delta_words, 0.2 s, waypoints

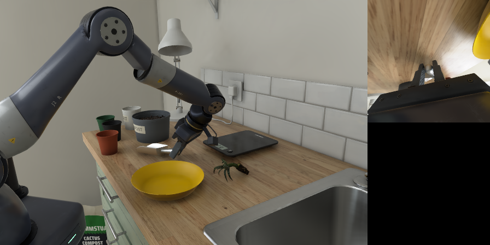R -42 355 859, -49 82 28, -49 0 -87, 22. Camera 377, -1 28 96, 100 5 0

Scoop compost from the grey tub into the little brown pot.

R up 43 away 2 tipaway 0 close 22
